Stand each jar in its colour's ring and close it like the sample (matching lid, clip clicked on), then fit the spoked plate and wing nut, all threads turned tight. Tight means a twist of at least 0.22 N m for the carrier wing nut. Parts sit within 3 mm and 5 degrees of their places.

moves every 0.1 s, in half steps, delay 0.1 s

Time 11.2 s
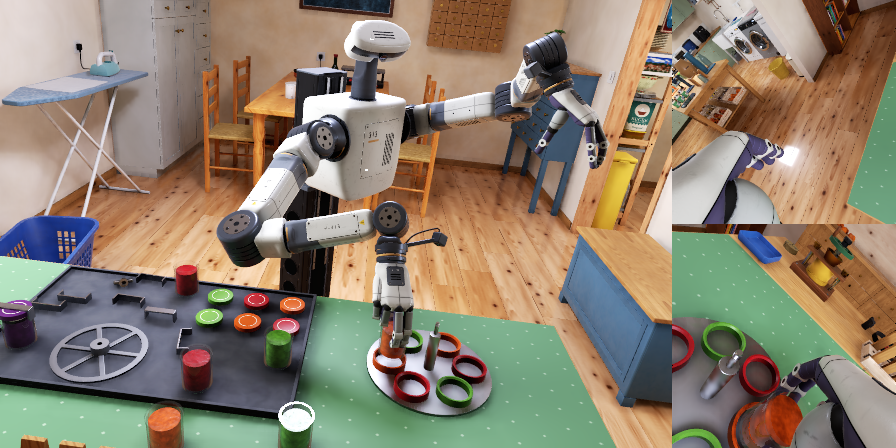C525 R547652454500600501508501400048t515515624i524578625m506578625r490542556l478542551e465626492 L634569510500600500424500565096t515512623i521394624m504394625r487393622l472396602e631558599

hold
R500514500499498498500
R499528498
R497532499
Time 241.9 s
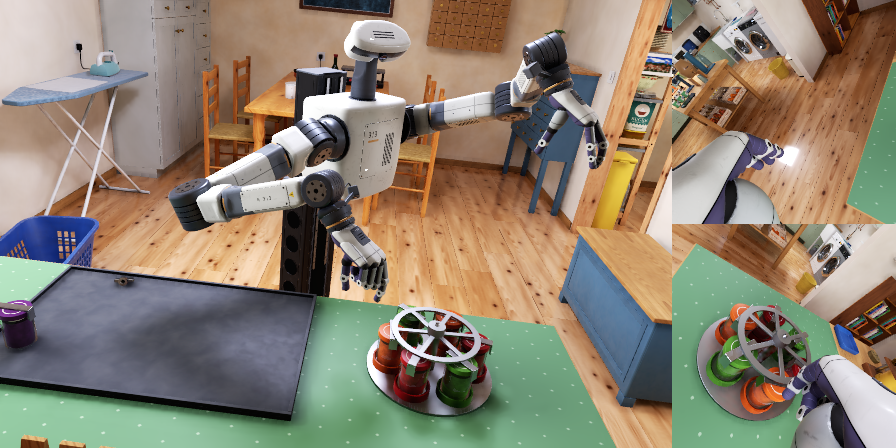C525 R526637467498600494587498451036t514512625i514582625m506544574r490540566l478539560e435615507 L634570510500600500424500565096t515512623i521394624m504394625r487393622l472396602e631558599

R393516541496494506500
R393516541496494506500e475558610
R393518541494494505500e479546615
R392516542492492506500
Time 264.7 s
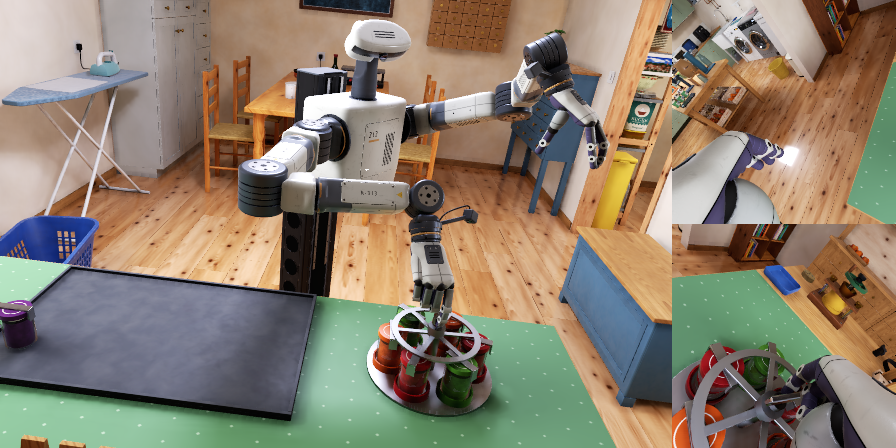C525 R562640458500600500523500403038t515512625i517586626m506544574r490540566l479539560e471591481 L634570510500600500424500565096t515512623i521394624m504394625r487393622l472396602e631558599

R491502535500476500500
R509500531502474499500i499494500
R523500523502474499500i500493500
R532500508502474499500i502492500
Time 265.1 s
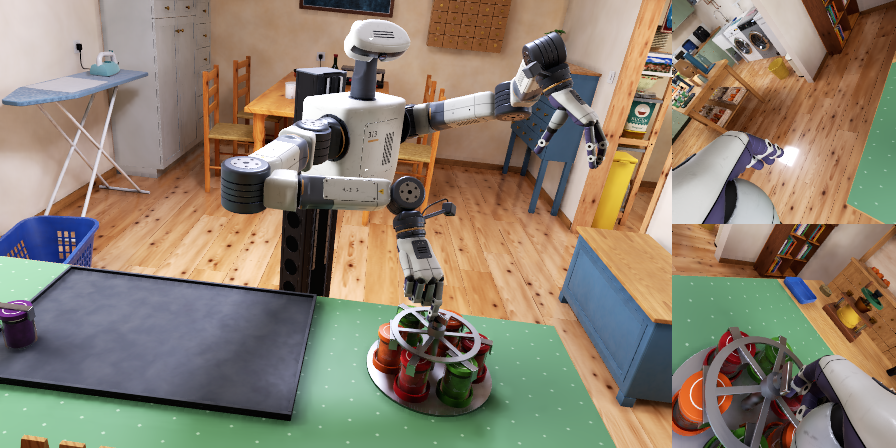C525 R560641463500600500537500407038t515512625i513586625m506544574r490540566l479539560e467591482 L634569510500600500424500565096t515512623i521394624m504394625r487393622l472396602e631558599

R535500491500472500500
R526500471500472500500i502500500
R510500458500474500500
R490500454500476500500i501504500
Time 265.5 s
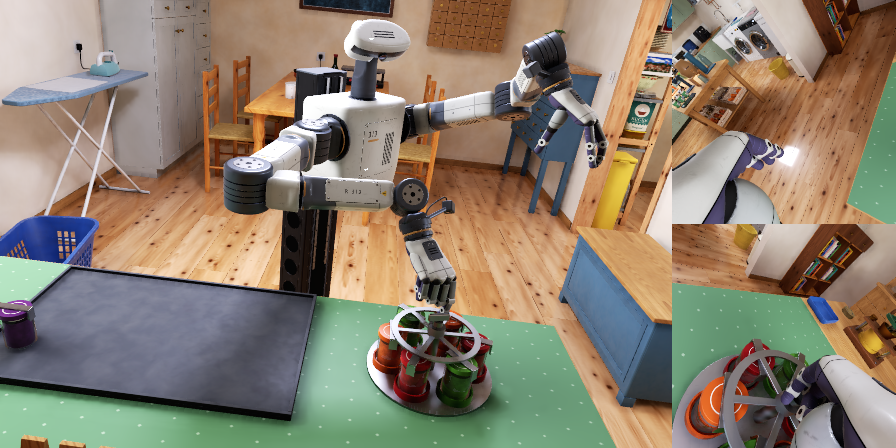C525 R566641462500600500556501417033t515512625i515576625m506544574r490540566l479539560e468591482 L635569510500600500424500565096t515512623i521394624m504394625r487393622l472396602e632558599

R473500459499476498500i500505500
R461502471499476498500i499505500
R452502486500476500500i498503500
R453502503500476500500
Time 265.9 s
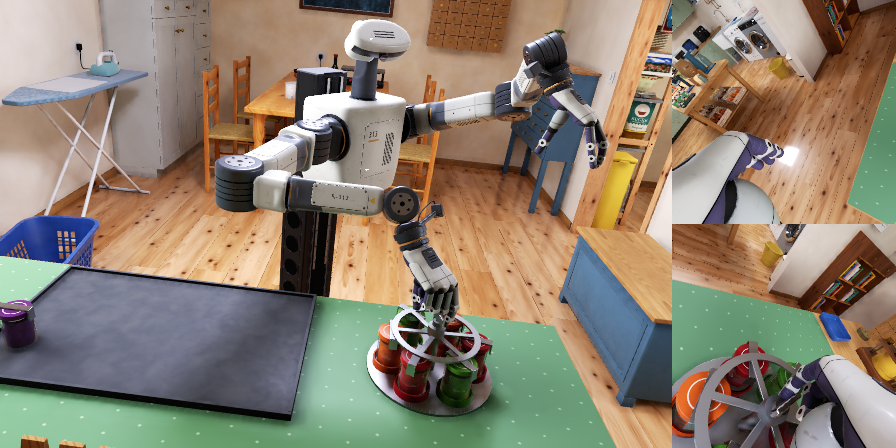C525 R563640456500600500569500427036t515512625i517583625m506544574r490540566l479539560e462591484 L635570510500600500424500565096t515512623i521394624m504394625r487393622l472396602e632558599

R462502519500476500500
R480502529501474502500i499494500
R498502534501474502500i500493500
R515502528502474499500i501492501
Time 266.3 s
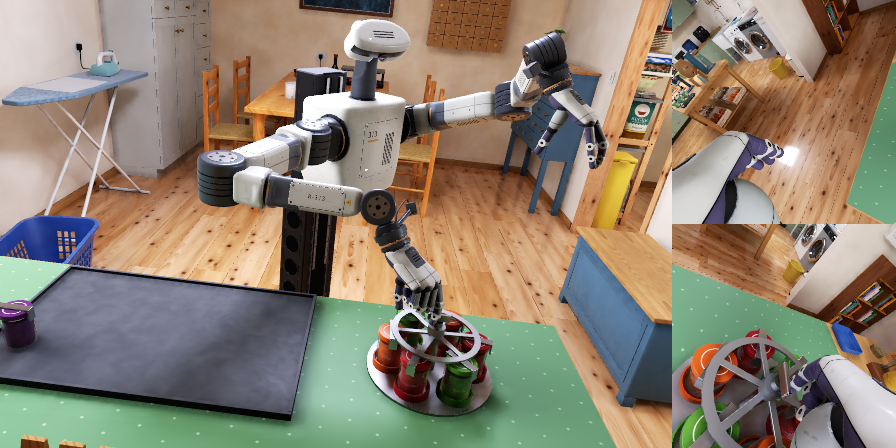C525 R555641458500600500582500442038t515512625i512586625m506544574r490540566l479539560e453591488 L634569510500600500424500565096t515512623i521394624m504394625r487393622l472396602e631558599

R531502521502472499500i503493501
R538500501500472500500
R536502482501474502500
R524502465501474502500i501504500
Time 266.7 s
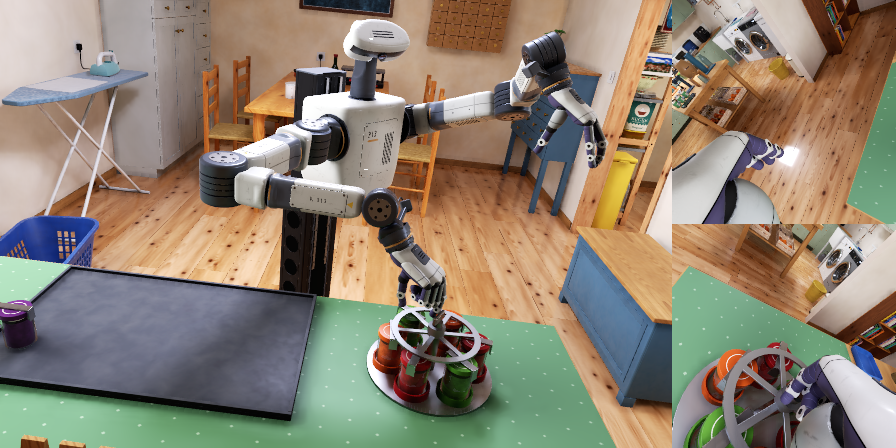C525 R560641460500600500591500459032t515512625i515575626m506544574r490540566l479539560e458591486 L634569510500600500424500565096t515512623i521394624m504394625r487393622l472396602e631558599

R507502457500474500500i500505500e517496490
R489500457499476498500i499506500
R473500459500476500500i499505499
R464502472500476500500i498502499
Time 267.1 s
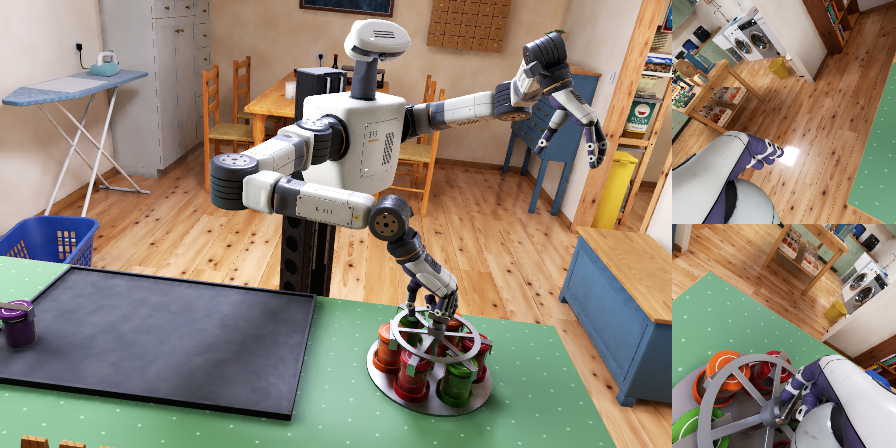C525 R562641453500600500597500476036t515512625i516582626m506544574r490540566l479539560e461591485 L634569510500600500424500565096t515512623i521394624m504394625r487393622l472396602e632558599

R458502488500476500500
R464502498500480500500
Ri499493500
R490502502i500492501
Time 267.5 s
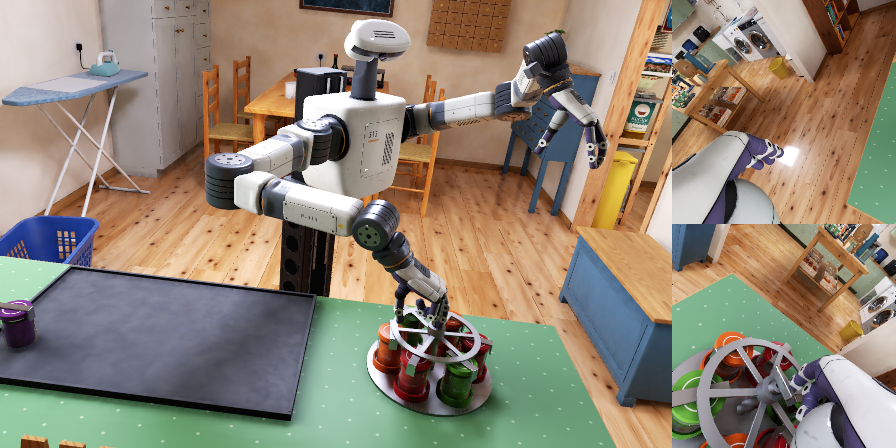C525 R556641450501600500600499491038t515512625i514588625m506544574r490540566l479539560e458591486 L634570510500600500424500565096t515512623i521394624m504394625r487393622l472396602e632558599

Ri501491501
hold
Ri502493500
R496502506501498502500
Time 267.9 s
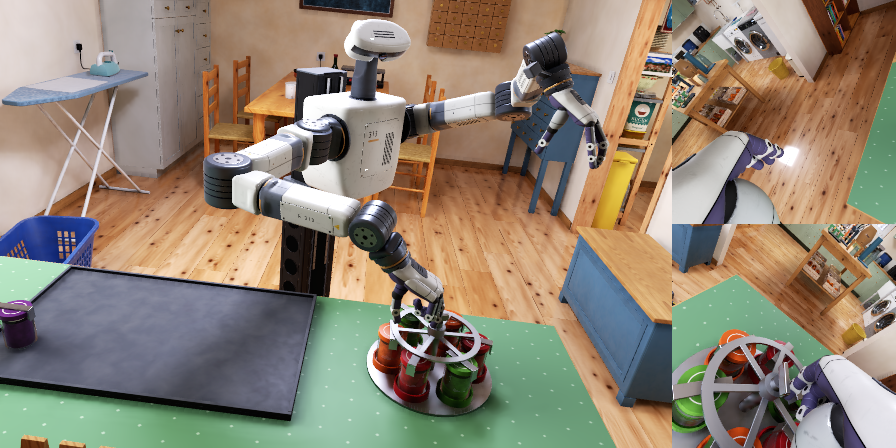C525 R555641450501600500600499492036t515512625i513582625m506544574r490540566l479539560e457591486 L634570510500600500424500565096t515512623i521394624m504394625r487393622l472396602e632558599

R491502515501490502500i502495500
R490502526501480502500
R499502533501476502500i502497500
R515502533501474502500i502499500
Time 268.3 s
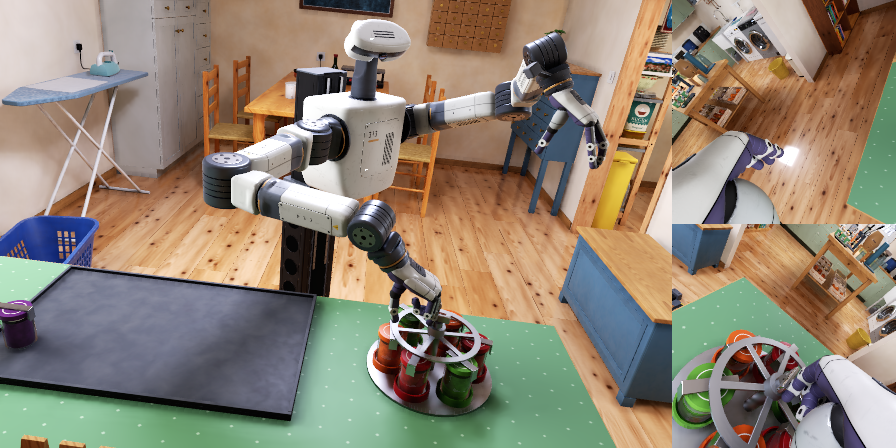C525 R554641452500600500600500498034t515512625i514578625m506544574r490540566l479539560e457591487 L634570510500600500424500565096t515512623i521394624m504394625r487393622l472396602e632558599

R531500521500472500500i502503500
R539502504500472500500i501505500
R539502485501474502500i500506500
R532502473501476502500i499507500
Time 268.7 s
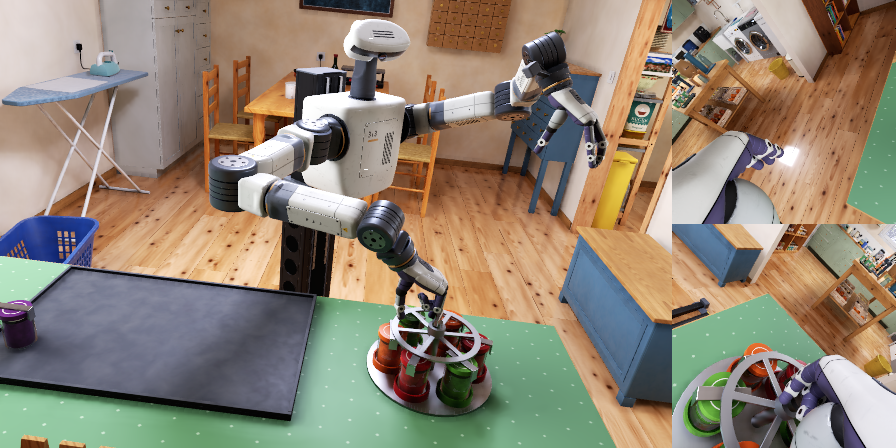C525 R559641455500600500598500519033t515512625i517576625m506544574r490540566l479539560e465593483 L634569510500600500424500565096t515512623i521394624m504394625r487393622l472396602e631558599

R517500479500484500500i499506500
R507500490i499505500
Ri498503500
hold
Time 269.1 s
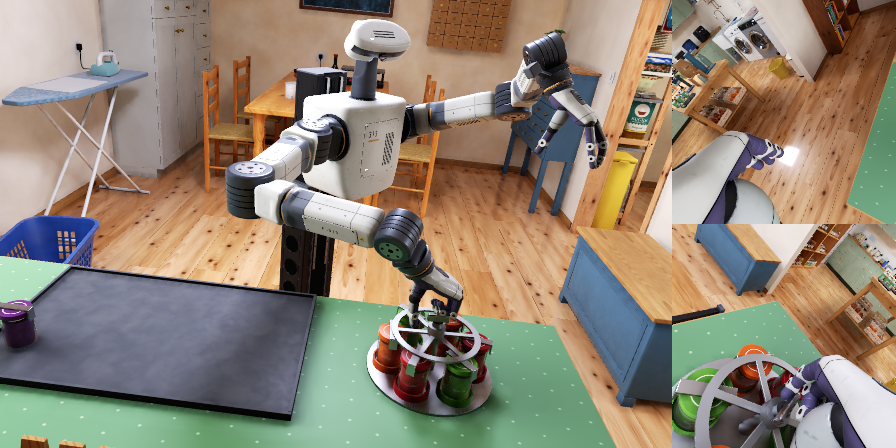C525 R563641452500600500596500528036t515512625i517582625m506544574r490540566l479539560e470593481 L634569510500600500424500565096t515512623i521394624m504394625r487393622l472396602e632558599

hold
hold
R503500501t500511500i499490500
R505500502t500512500i499488500
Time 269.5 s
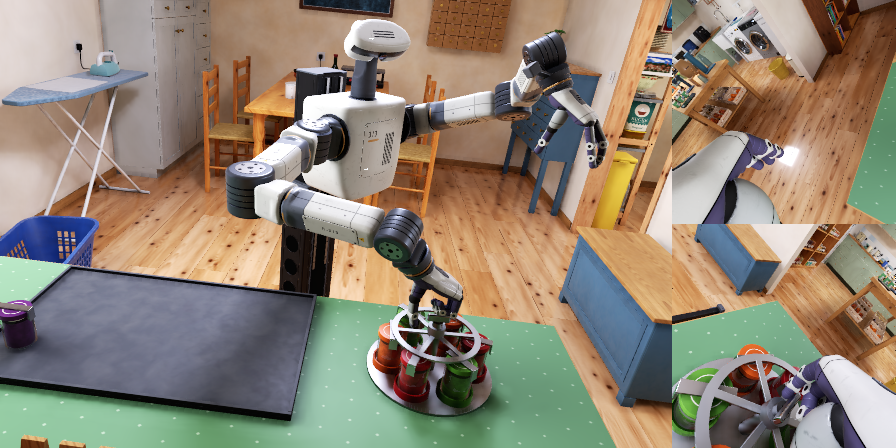C525 R563641452500600500596500528036t515512625i515583625m506544574r490540566l479539560e470593481 L634569510500600500424500565096t515512623i521394624m504394625r487393622l472396602e632558599

R507500501t500511500i500488500
R506502499t500504500i500488500
R506502499t500504500i500493500
R504502500t500504499i500493499
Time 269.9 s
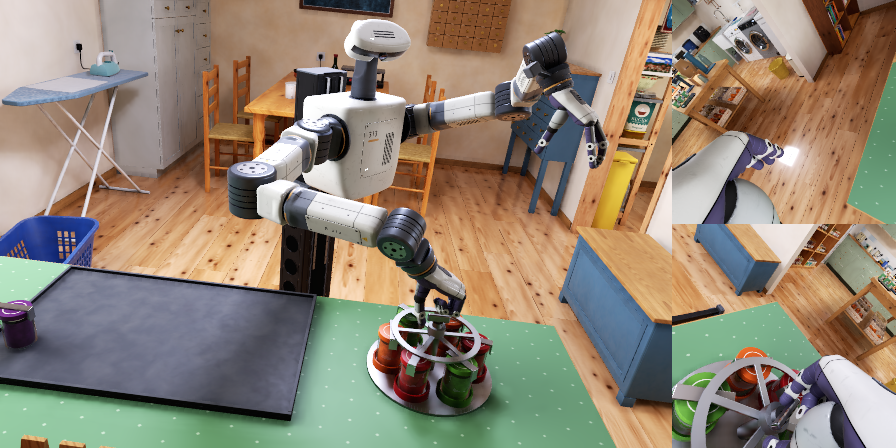C525 R565641453500600500596500528018t515524625i515572626m506544574r490540566l479539560e471593481 L634569510500600500424500565096t515512623i521394624m504394625r487393622l472396602e632558599

R504502500t501513496i502485496m500500499r500500499l500500499
R506502499t502524492i503474491m500500497r500500497l501500497
R509500500t503534486i505467486
R507500501t505533485i507464483m500500497r500500497l501501497
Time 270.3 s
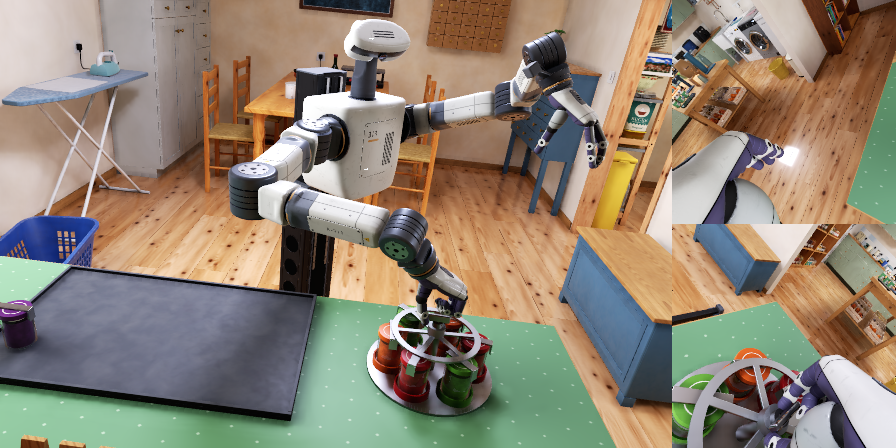C525 R566641453500600500596500528003t514535622i515563624m506544572r490540564l479539558e472593481 L634569510500600500424500565096t515512623i521394624m504394625r487393622l472396602e632558599

Rt506524489i505475488m500500497r500500497l501500497
R498504505t505516493i503482492m500500497l500500498
Rt504508497i502490496m500500497r500500497l500500498e498494501
Rt504502499i501495498m500500497l500500498
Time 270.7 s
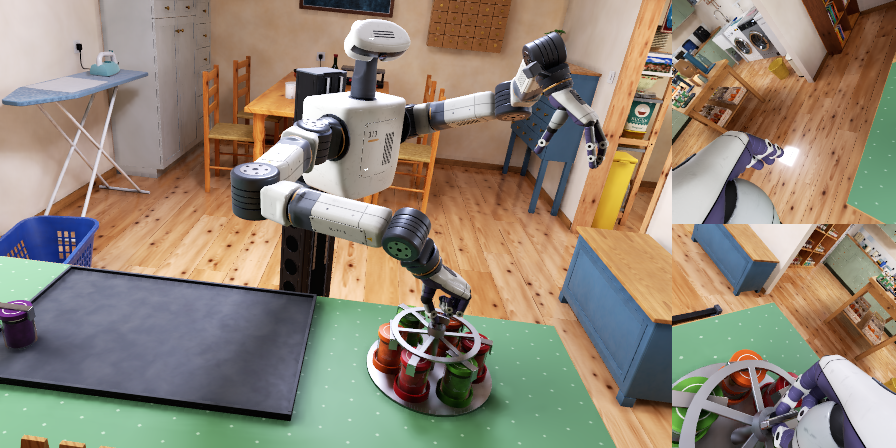C525 R567641452501600500596499528000t512539621i516558623m507544568r490540561l479539555e472593481 L634569510500600500424500565096t515512623i521394624m504394625r487393622l472396602e632558599

Rt504499501i501498500m500500497r500501497l500501498
Rt503497502i500501501m500500497l500501498
R498506505501520502500t503495502i499504501m500501498l500501499
R500506504501554502500t503497501m500501500r500501500l500501500
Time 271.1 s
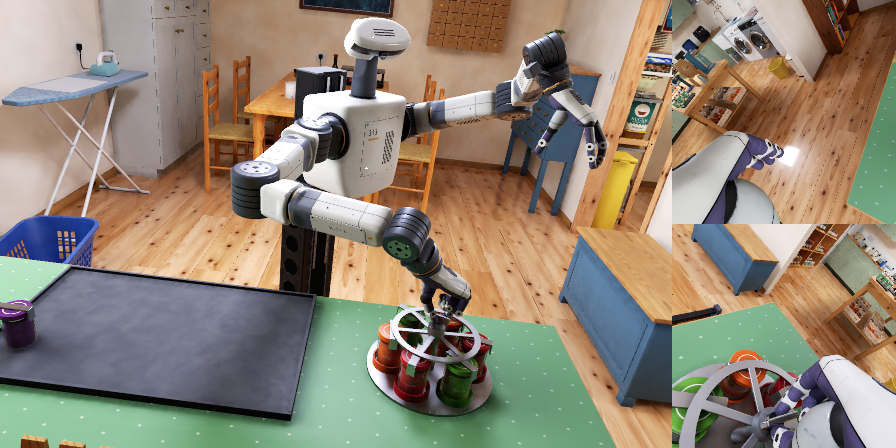C525 R567641452500600500596500526000t513535622i516558623m507544564r490541557l479540552e471592481 L634570510500600500424500565096t515512623i521394624m504394625r487393622l472396602e632557600

R499506503501578502500t502499501i499503502m500500503r500501502l500500502
R499506503500586500500m500499504r500500503l501500503
R498508501500586500500t503501501m500499504r500499503l501499503
R498508501502586499500t504498500i499504500m500500503r500499503
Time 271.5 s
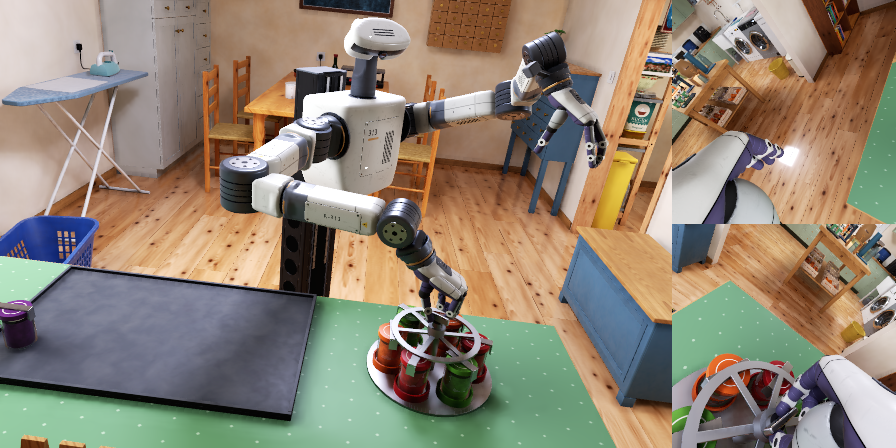C525 R567640453500600500598500481005t511532623i516560625m507544567r490542559l479540554e466591483 L634569510500600500424500565096t515512623i521394624m504394625r487393622l472396602e632557600

R497508499503588501500m500500503l500499502
R497508499501592502500r500500502e526496489
R499506498499598503500t504503501i499499501m499500502l500500502e545496484
R499504498498578501500t504503501
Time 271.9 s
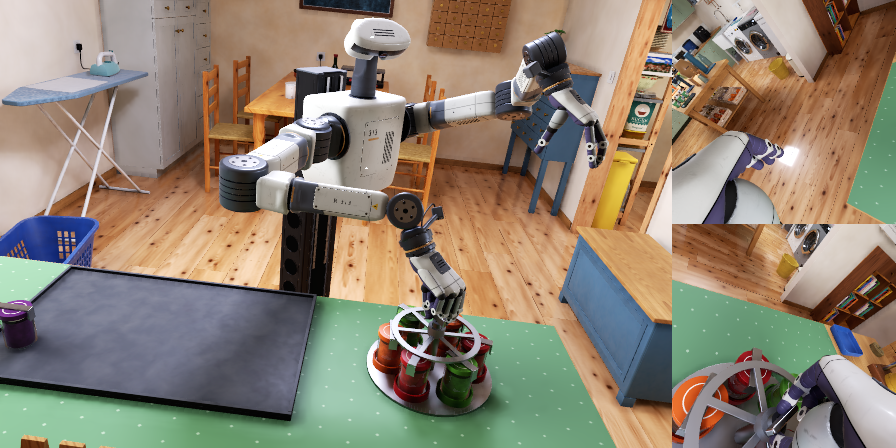C525 R567641453500600501564500423008t511530623i516562624m507543571r491541563l479539557e469590481 L634570510500600500424500565096t515512623i521394624m504394625r487393622l472396602e632558599

R497506497500540500500
hold
R493506499501504502500r500500501
hold
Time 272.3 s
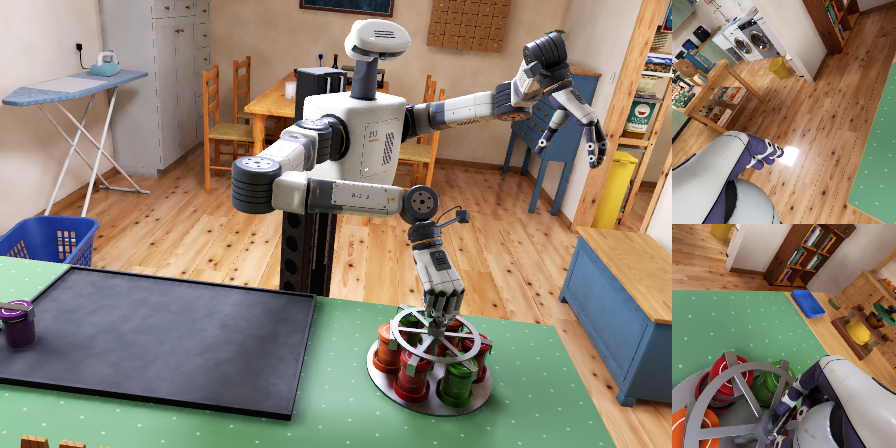C525 R567641453501600500542500409008t508529624i516562625m506544571r490541563l479540558e472590481 L634569510500600500424500565096t515512623i521394624m504394625r487393622l472396602e632558599

Rm500500501
R495508498501508502500
R495508498501526502500
R495508498501544502500
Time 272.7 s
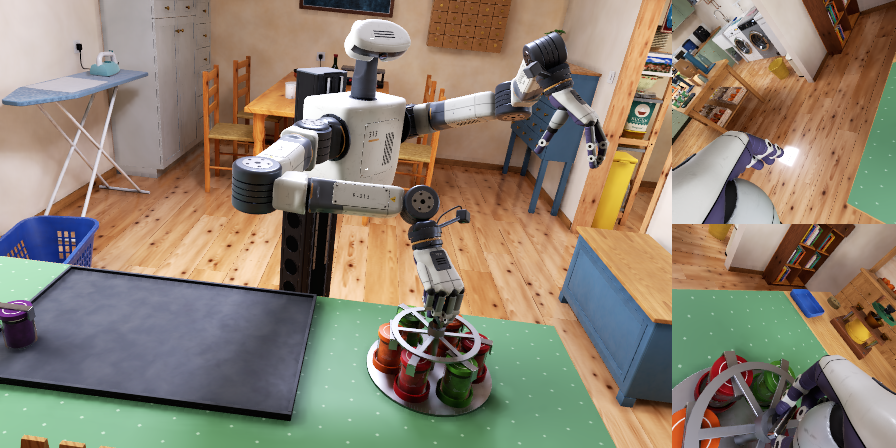C525 R567641453501600500541500409008t508530624i516562626m506543572r491541564l479540558e473590480 L634569510500600500424500565096t515512623i521394624m504394625r487393622l472396602e632558599

R495508498501554502500e543496489
R493506499501552502500
R493506499501534502500
hold
